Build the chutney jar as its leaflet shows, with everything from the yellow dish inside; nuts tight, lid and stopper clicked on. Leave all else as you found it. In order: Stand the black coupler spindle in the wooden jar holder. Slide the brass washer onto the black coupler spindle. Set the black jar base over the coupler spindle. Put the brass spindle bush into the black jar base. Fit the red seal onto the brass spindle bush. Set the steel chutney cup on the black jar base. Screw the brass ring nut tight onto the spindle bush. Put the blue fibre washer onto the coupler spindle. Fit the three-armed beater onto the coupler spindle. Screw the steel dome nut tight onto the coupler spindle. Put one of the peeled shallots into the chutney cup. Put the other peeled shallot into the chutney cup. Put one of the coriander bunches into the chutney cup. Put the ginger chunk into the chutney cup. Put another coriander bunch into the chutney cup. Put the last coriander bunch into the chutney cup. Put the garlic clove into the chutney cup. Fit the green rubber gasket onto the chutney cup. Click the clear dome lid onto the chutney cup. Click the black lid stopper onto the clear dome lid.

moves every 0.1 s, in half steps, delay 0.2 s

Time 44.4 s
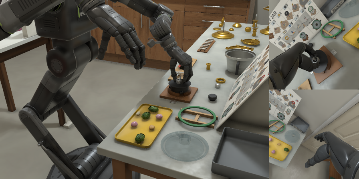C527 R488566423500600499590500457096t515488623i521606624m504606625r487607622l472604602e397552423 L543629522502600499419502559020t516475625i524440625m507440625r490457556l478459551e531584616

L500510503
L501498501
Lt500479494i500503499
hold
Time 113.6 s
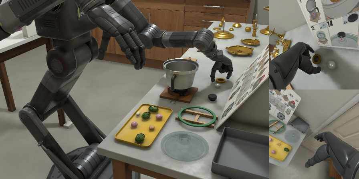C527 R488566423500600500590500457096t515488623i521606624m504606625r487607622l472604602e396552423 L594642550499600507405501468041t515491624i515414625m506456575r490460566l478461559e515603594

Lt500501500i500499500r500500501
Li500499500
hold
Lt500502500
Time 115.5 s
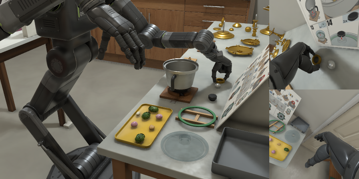C527 R488566423500600500590500457096t515488623i521606624m504606625r487607622l472604602e397552423 L594642550498600507405501468025t515482624i515429625m506456567r490460560l479460554e514603594

L492438497500508500500
L482412493500514500500
L466402483500518500500m500499498r499499499l500499498e511492511
L452406475500520500500e510492504
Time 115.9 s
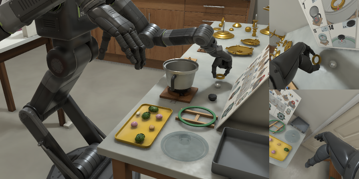C527 R488566423500600500590500457096t515488623i521606624m504606625r487607622l472604602e396552423 L592632549499600507404501472025t515482624i515429625m506456565r490459557l479459552e516603595

L438416469500520500500e504496496
L429424463500520500500r500499499e500498489
L422434459500520500500
L417440456500520503500
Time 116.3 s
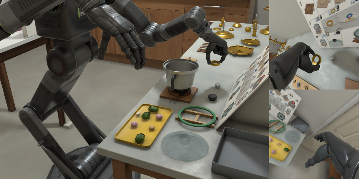C527 R488566423500600500590500457096t515488623i521606624m504606625r487607622l472604602e396552423 L581614543501600507401502486025t515482624i515429625m506455563r490458557l478458551e517602595

L412450455500520503500
L408456451500520500500e462520439
L407470449500520500500e414540405
L405484451500520503500e393540398
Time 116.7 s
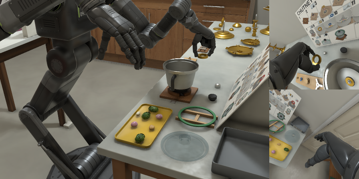C527 R488566423500600499590500457096t515488623i521606624m504606625r487607622l472604602e397552423 L564604533502600507400502500025t515482624i515429625m506455563r490458556l478458551e513603588

L414504456501518501500
L426522463500516500500e452520486
L453538479500512500500e483518520
L476544490500510500500e497514534
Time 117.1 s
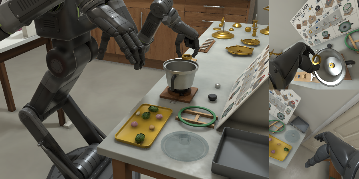C527 R488566422500600500590500457096t515488623i521606624m504606625r487607622l472604602e397552423 L546604524502600507401502513025t515482624i515429625m506455563r490458556l478458551e497610576

L492538497e506508531
L496526499e506502523
L499512501499500501500e506500511
hold
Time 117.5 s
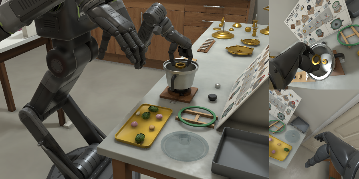C527 R488566423500600499590500457096t515488623i521606624m504606625r487607622l472604602e397552423 L543612522503600507401502517025t515482624i515429625m506455563r490458556l478458551e497612582

L501498501
L501498501
hold
hold
L501504501
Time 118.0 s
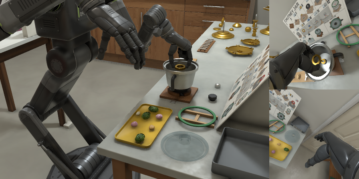C527 R488566423500600499590500457096t515488623i521606624m504606625r487607622l472604602e397552423 L543612522502600507401501517025t515482624i515429625m506455563r490458556l478458551e497612582

L503510500
L501524501
L500534503
L500542503
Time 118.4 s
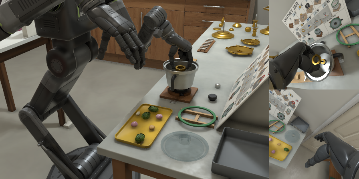C527 R488566423500600499590500457096t515488623i521606624m504606625r487607622l472604602e397552423 L544614522502600507401501517025t515482624i515429625m506455563r490458556l478458551e497612583

L501540501
L500536503
L500530503
L500520503
